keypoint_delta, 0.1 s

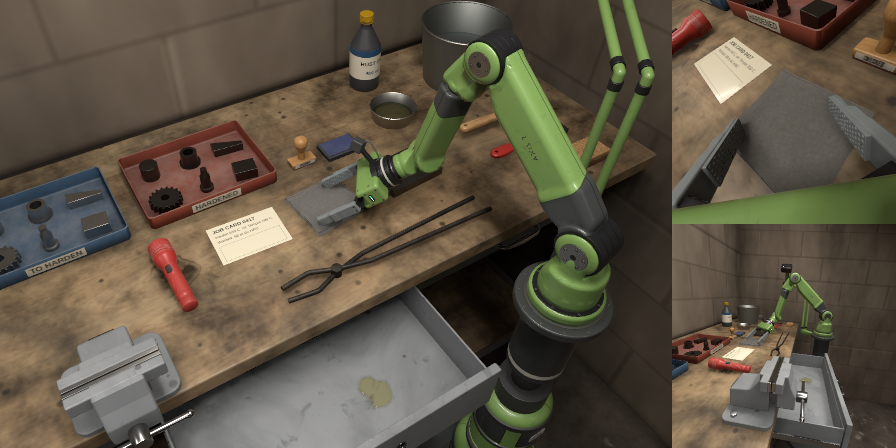R -20 852 887, -82 57 5, 6 0 100, 104. Camera 1772, 0 72 69, 100 0 0

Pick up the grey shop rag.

R500502500500500504500500495
